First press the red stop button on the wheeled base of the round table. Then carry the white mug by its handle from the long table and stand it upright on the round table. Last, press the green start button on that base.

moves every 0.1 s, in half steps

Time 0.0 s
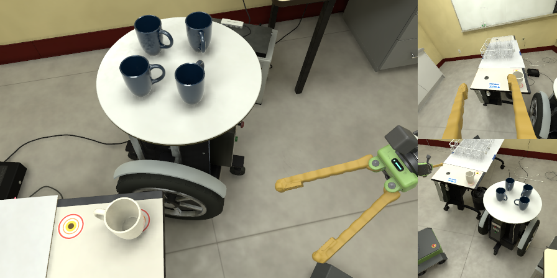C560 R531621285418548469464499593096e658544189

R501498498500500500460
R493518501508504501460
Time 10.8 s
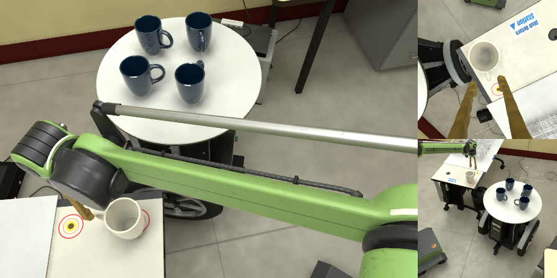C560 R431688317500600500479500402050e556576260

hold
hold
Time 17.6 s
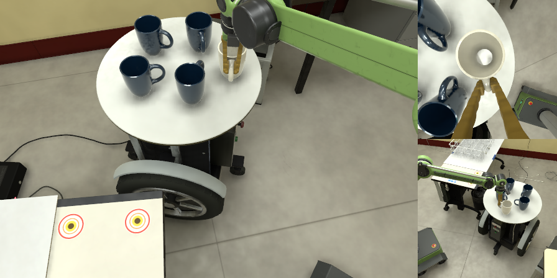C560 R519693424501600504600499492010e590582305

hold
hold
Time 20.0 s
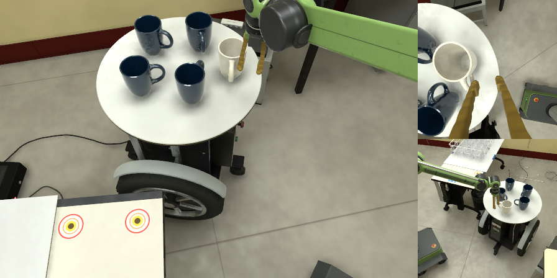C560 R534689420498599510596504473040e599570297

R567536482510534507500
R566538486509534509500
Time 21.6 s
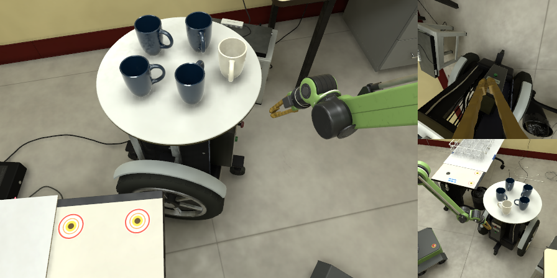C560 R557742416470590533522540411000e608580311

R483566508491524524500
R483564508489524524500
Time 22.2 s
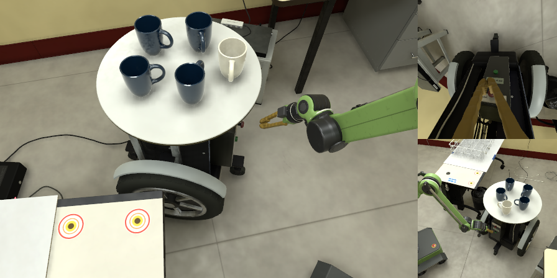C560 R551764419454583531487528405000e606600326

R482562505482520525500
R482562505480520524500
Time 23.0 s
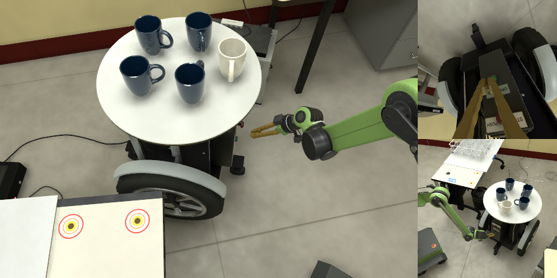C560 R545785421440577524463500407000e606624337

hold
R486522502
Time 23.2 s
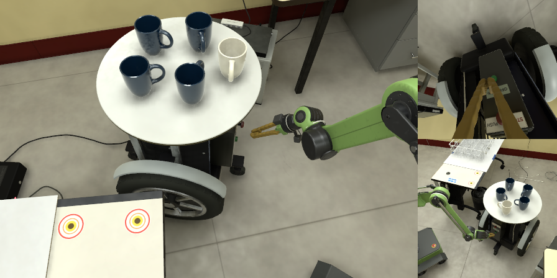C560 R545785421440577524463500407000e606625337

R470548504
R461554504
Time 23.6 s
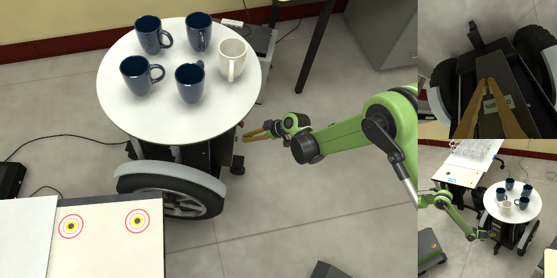C560 R536797422440577523464500407000e601635339

R465510504
R470500504
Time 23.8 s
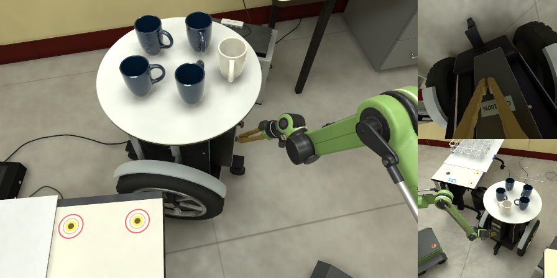C560 R533797423440577523464500407000e599637338

R476498504
hold
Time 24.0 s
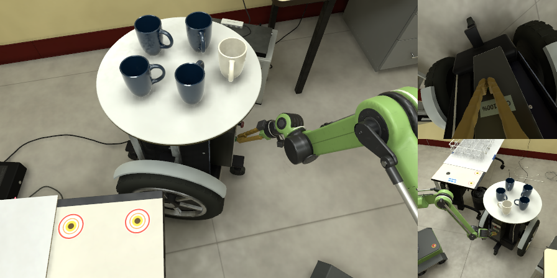C560 R532797423441577523464500407000e598638338

R486498502
hold
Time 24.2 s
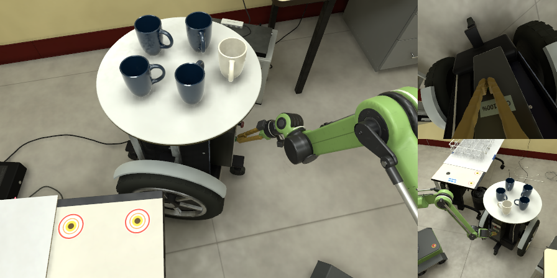C560 R532797423441577523464500407000e598638338

hold
R512496499501502503540
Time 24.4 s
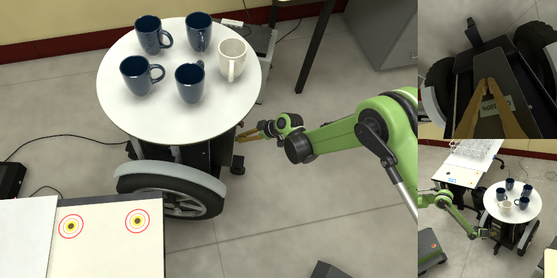C560 R532797423441577523464500407000e598638338

R540494494501502503540
R566484490499500502540
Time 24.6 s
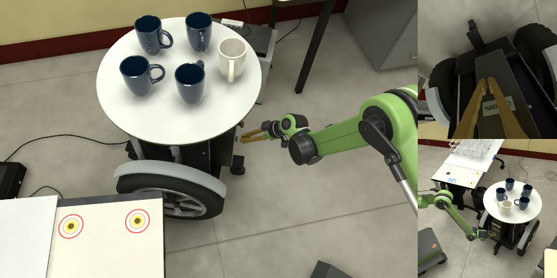C560 R538797422440577524463500407005e600637339

R578476487500500500540
R576464488500500500540
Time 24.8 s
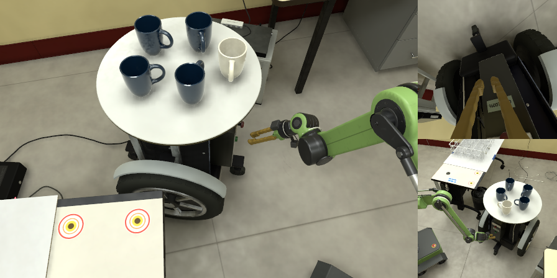C560 R546793421440576524463500407022e605633339

R569460489500500500540
R557462491500500500540
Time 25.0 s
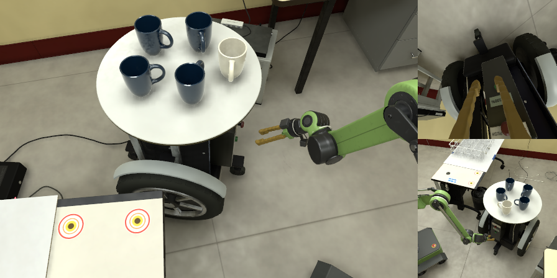C560 R554789420440576524463500407040e610628339

R545466492500500500540
R538470493500500500540
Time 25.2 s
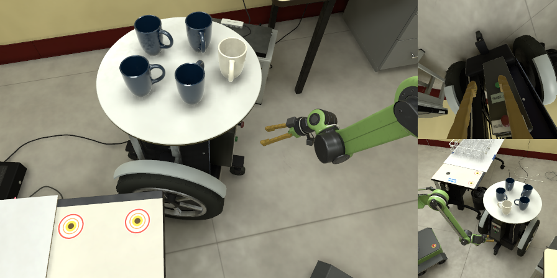C560 R558786419440576524463500407058e613624339

R529476494500498500540
R517486497498498499534
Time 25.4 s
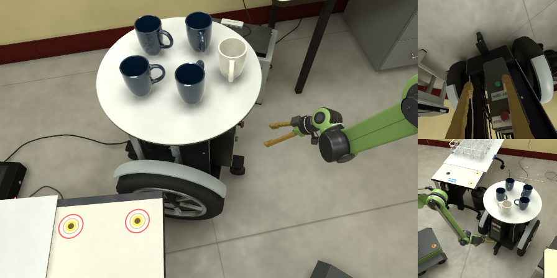C560 R561784418440576524464500407076e615622338

hold
hold
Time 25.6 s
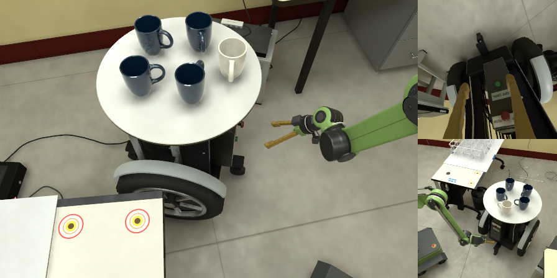C560 R561783418440577523464500407094e616621338

hold
hold
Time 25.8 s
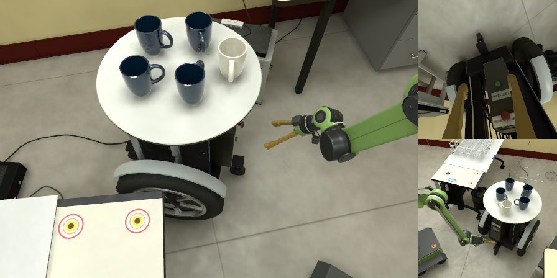C560 R561784418440577523464500407096e616621338

hold
hold
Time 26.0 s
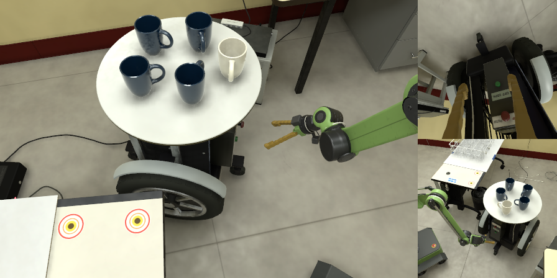C560 R561784418440577523464500407096e616621338

hold
hold
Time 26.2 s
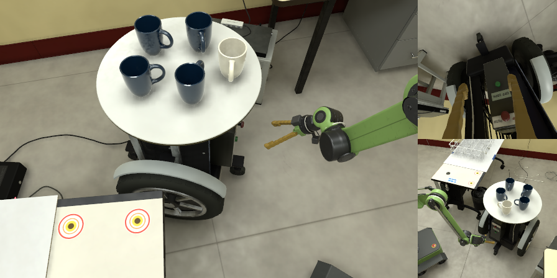C560 R561784418440577523464500407096e616621338

hold
hold
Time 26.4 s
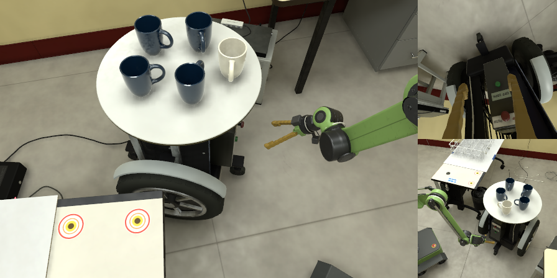C560 R561784418440577523464500407096e616621338

done
